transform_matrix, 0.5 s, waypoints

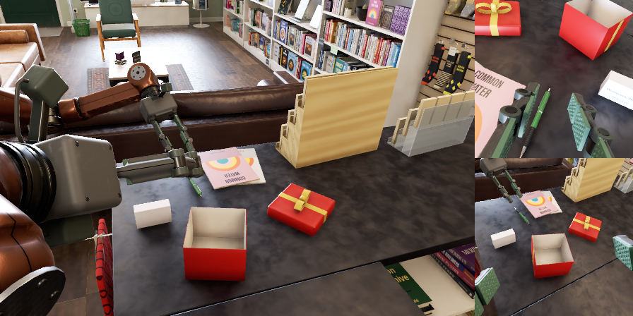R 492 -288 375, 48 69 -54, 87 -34 35, 138. L 612 215 116, 29 -76 -59, -95 -30 -7, 42. Camera 491 -662 632, 27 81 -52, 95 -30 3
right matrix: -0.055 0.873 0.485 0.492 0.640 -0.342 0.688 -0.288 0.766 0.348 -0.540 0.375; gripper: 0.138
left matrix: 0.125 -0.950 0.287 0.612 -0.579 -0.304 -0.756 0.215 0.806 -0.072 -0.588 0.116; gripper: 0.042

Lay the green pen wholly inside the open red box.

right matrix: -0.056 0.873 0.484 0.492 0.639 -0.341 0.689 -0.288 0.767 0.348 -0.539 0.375
left matrix: 0.099 -0.989 0.112 0.638 -0.647 -0.149 -0.748 0.198 0.756 0.002 -0.654 0.043
